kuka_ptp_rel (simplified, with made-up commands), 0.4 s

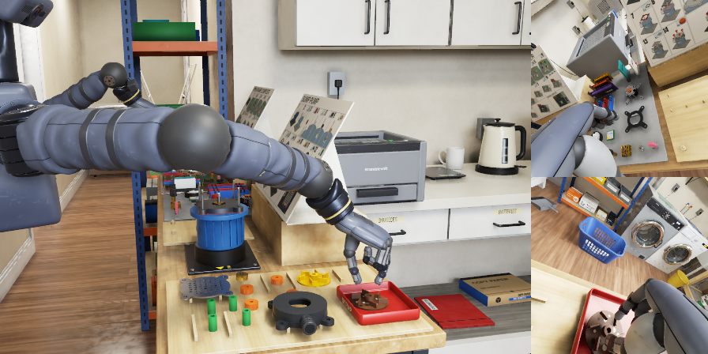R joints 101 65 -119 92 55 -57 80, 593 -462 61, 1 0 -100, 80 -60 1, 12, tips 15 27 125, 15 65 126, 7 45 64, -10 43 56, -22 41 51. L joints 65 71 -40 126 70 -91 47, 471 305 240, 0 0 -100, -100 0 0, 96, tips 15 12 123, 21 -106 124, 4 -106 125, -13 -107 122, -28 -104 102. Torso joints 636. Base. Camera -62 -1149 446, 52 83 -20, 85 -53 -1

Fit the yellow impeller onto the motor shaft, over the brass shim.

R: PTP_REL {A1 3.31, A2 -0.07, A3 -1.13, A4 7.61, A5 0.40, A6 1.08, A7 -5.58}
R: GRIP(13.9)
R: SET_thumb({thumb_x 0.0, thumb_y 1.7, thumb_z 0.0})
R: SET_index({index_x 0.6, index_y -1.6, index_z -0.2})
R: SET_middle({middle_x -1.0, middle_y -1.5, middle_z 7.4})
R: SET_ring({ring_x 0.1, ring_y -1.8, ring_z 7.5})
R: SET_little({little_x 0.1, little_y -1.4, little_z 4.5})
L: PTP_REL {A1 0.23, A2 -0.10, A3 0.08, A4 0.00, A5 0.13, A6 -0.27, A7 0.01}
SET_torso({t1 -1.3})
